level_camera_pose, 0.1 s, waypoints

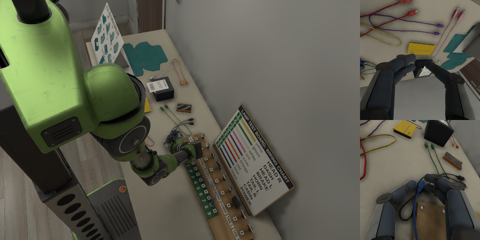R 40 1233 789, -23 46 86, 80 -42 44, 16, tips 0 -16 145, 12 17 146, -12 17 147. L -184 1085 903, 16 88 45, -51 -32 80, 18, tips 0 18 145, 12 -17 146, -12 -17 146. Base. Camera 1252, 6 81 59, 100 -7 0
R510808447477546586580458544016t500500500i500500500m500500500 L454771476516588545449468580018t500500500i500500500m500500500 B500500500

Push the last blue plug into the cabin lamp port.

R510809447478547585579458544021t500495502 B499501500
